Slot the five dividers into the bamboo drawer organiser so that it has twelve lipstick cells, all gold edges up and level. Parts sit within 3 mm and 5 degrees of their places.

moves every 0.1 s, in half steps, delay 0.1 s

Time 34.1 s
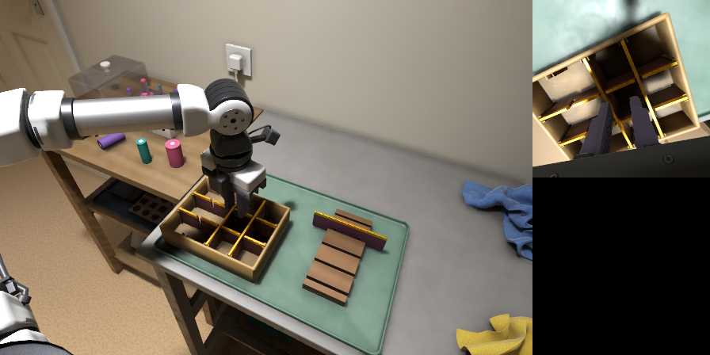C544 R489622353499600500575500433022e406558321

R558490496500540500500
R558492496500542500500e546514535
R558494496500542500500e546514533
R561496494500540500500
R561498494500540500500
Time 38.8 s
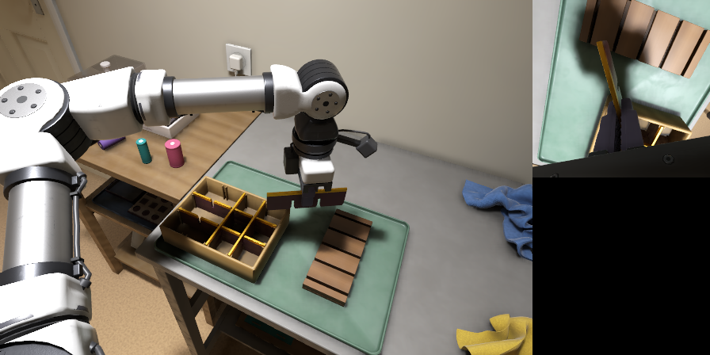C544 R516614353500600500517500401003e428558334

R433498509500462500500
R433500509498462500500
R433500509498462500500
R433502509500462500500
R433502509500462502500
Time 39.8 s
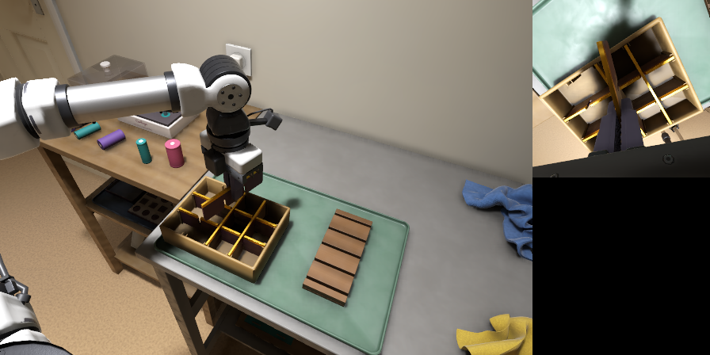C544 R482616357500600500575500434003e401557317

R435510509500462500500
R447512508498468500500
R460514505500474500500
R478510502500486500500
hold
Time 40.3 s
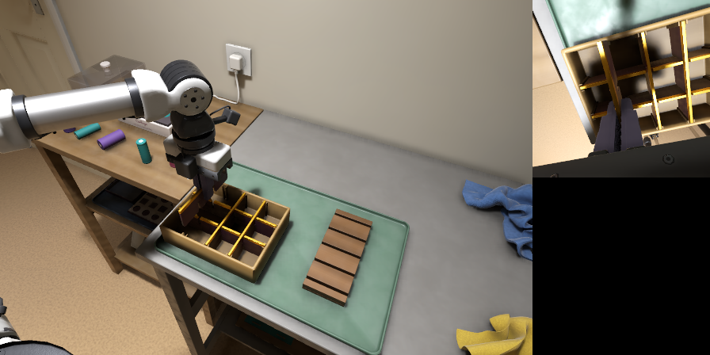C544 R470619359500600500589500455003e394557309

hold
hold
R498512500500498502500
R498522500
R500526500
R500524500
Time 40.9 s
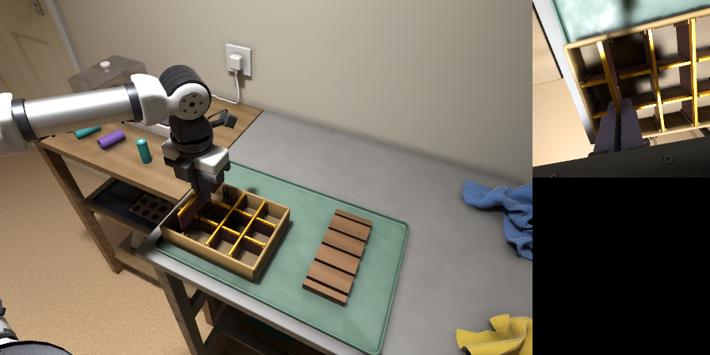C544 R470622359499600500590500456003e394558310

R500526500
R500528500
R500532502
R500536500
R500536500
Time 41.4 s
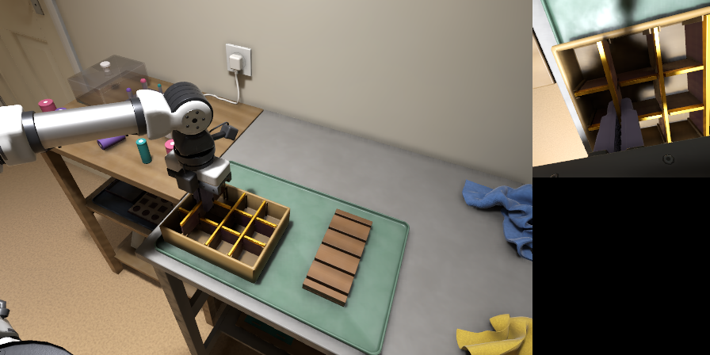C544 R470629359499600500590500456003e394562311

R500532500
R500524500
R500516500
R500508500
hold
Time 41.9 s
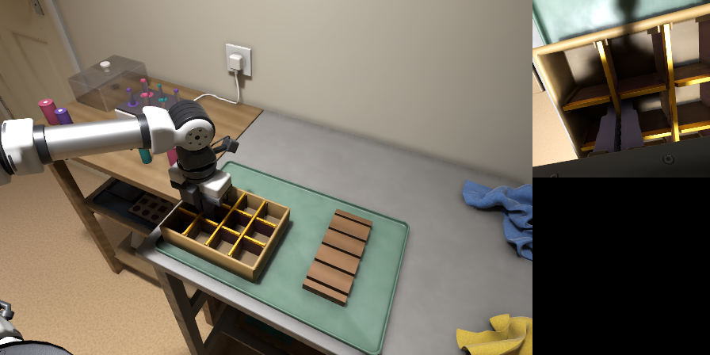C544 R470635359499600500590500456003e394564312

hold
R500502500500500500511
hold
hold
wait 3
R500486500500500500519
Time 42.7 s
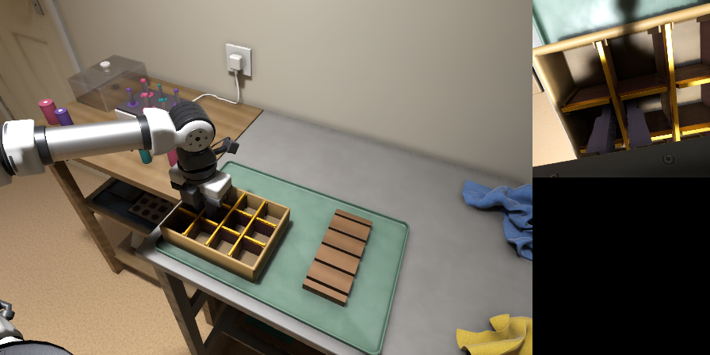C544 R470636359499600500590500456014e394564312

R500462500
R500434498
R499414490
R497404480e498460478
R496406466e494460472
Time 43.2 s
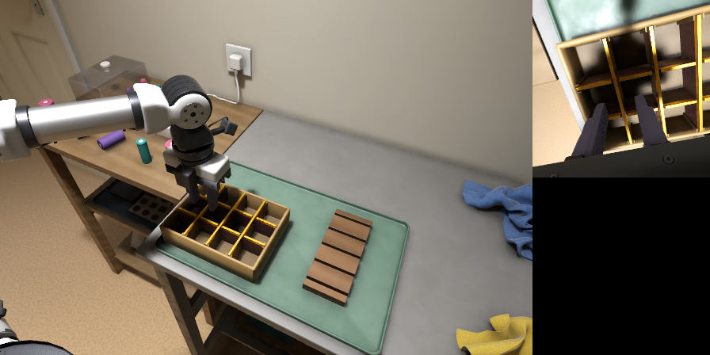C544 R470619357499600500590501456033e394557308

R497418460e492464469
R497434460e490470471
R496458470
R497482484
hold
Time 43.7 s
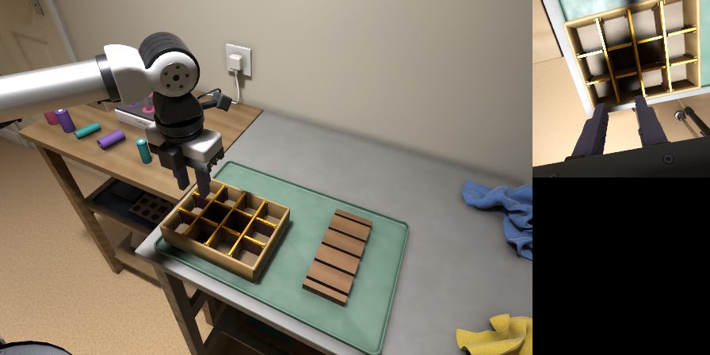C544 R469604349499600500590501456033e392550302

hold
hold
hold
hold
hold
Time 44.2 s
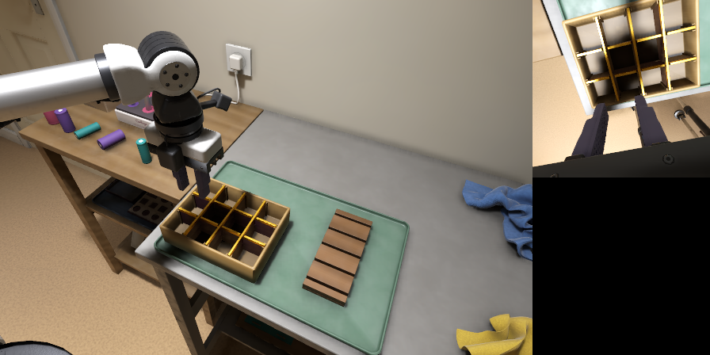C544 R469604349499600500590501456033e392550302

hold
hold
hold
hold
hold
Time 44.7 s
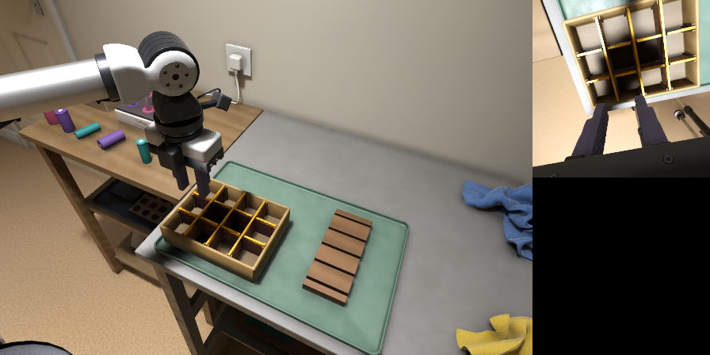C544 R469604349499600500590501456033e392550302

done
